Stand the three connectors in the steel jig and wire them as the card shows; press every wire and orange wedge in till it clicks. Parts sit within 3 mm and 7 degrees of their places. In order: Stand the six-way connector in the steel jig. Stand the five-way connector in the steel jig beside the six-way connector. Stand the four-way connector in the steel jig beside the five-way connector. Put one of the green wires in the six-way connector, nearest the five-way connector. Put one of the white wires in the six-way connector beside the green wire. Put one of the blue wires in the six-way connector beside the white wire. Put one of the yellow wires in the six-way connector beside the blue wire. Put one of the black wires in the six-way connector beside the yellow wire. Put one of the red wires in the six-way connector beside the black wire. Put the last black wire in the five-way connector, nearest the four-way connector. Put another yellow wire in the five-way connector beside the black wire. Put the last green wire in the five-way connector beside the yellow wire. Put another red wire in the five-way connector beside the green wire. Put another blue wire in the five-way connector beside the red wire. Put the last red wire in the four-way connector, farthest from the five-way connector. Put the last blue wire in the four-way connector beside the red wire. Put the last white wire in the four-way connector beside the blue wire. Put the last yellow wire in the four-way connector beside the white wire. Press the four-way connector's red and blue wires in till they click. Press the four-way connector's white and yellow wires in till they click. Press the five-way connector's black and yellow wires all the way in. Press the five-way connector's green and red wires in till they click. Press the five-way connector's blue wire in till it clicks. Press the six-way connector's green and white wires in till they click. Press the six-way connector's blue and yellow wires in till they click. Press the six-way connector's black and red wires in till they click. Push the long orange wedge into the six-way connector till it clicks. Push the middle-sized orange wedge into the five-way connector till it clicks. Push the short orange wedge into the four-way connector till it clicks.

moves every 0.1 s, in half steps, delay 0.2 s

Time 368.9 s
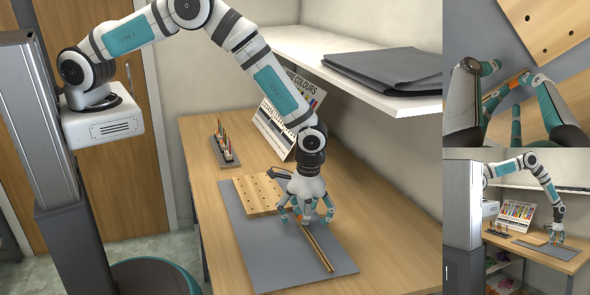C528 R552648418500600500598500520094t500446647i517495647m533545647r468545646l481494648e485511437

R496472500
R498468500
R498470500
R498482500500500502500
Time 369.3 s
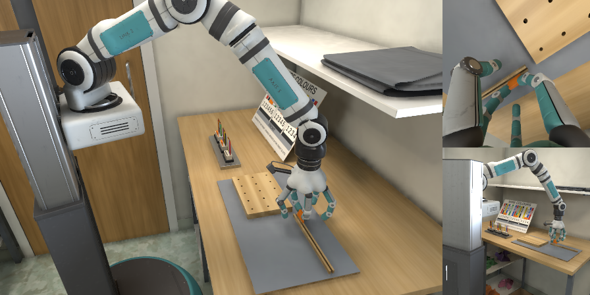C528 R552643418501600500598499520094t500446647i516494647m533545647r468545646l482495647e483508437

R498492500
hold
hold
hold
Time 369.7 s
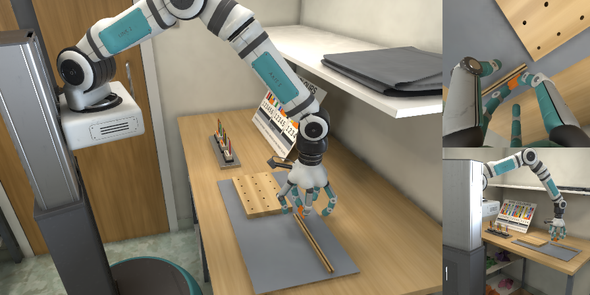C528 R552640418500600500598500520094t500446647i516494646m533545647r468545646l482495647e482506437

R491494513
R480490530
R466484555
R456480576
R449478586
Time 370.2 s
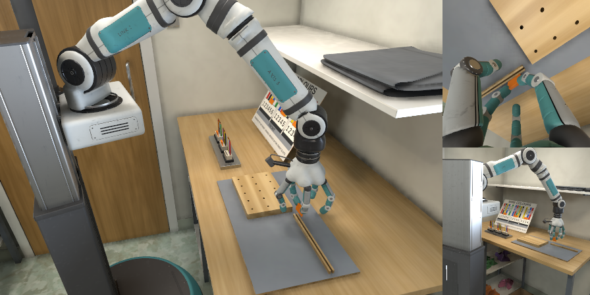C528 R550640421500600500598500520094t500446647i516494646m533545647r468545646l482495647e482504439

R445476591
R443476593500500500500
R443476595
R443476595
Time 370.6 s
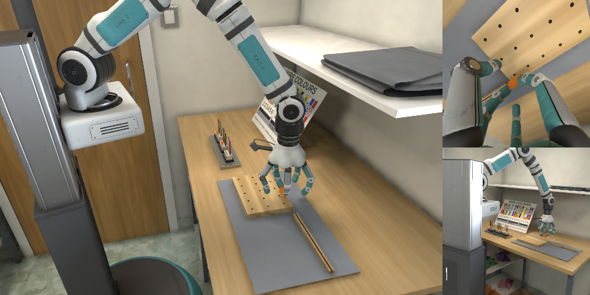C528 R540635438500600500598500520094t500446647i516494646m533545647r468545646l482495647e477494448

R445476593
R445476593
R445476593
R443476593
